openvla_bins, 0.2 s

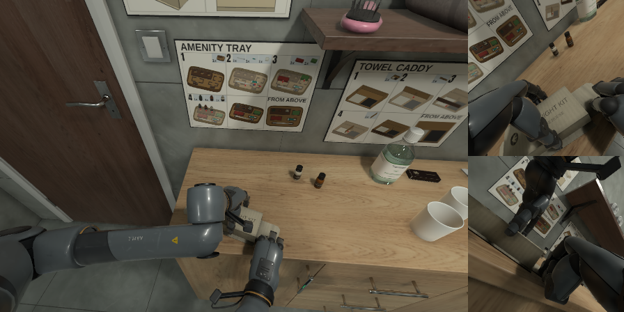R 92 239 577, 27 2 96, 27 -96 -5, 0, tips 23 44 81, 23 47 124, 6 44 75, -13 40 67. L 8 175 598, 4 75 66, -39 62 -68, 72, tips 17 -2 126, 28 -90 125, 6 -90 124, -16 -90 121. Base. Camera 1388, 0 -71 -71

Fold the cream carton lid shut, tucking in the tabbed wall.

128 128 128 128 128 128 0 128 128 128 128 127 128 128 128 128 128 128 128 129 128 128 128 128 128 193 129 134 127 128 123 128 128 125 128 128 126 128 128 128 128
